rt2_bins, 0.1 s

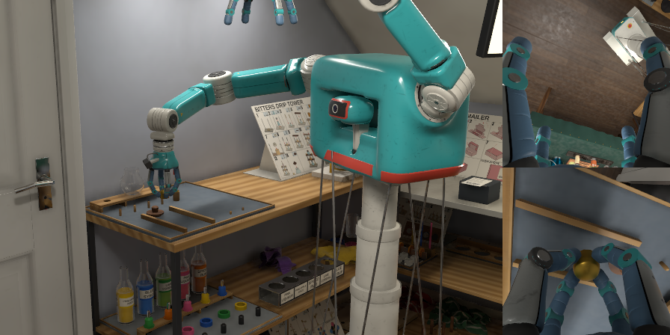R 517 -338 962, 1 0 -100, -9 -100 0, 20, tips 0 -17 123, 17 0 123, 0 17 123, -16 0 123. L 504 240 1466, 0 0 -100, 0 -100 0, 126, tips 0 73 123, 73 0 123, 0 -73 123, -73 0 123. Base. Camera 1130 1437 1493, -44 -87 -24, -89 45 0

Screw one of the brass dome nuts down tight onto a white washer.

0 128 128 128 128 128 128 245 128 128 128 128 128 128 128 128 128 127 127 129 128 128 128 128 128 128 0 128 128 128 128 128 128 128 128 128 128 128 128 125 129 125
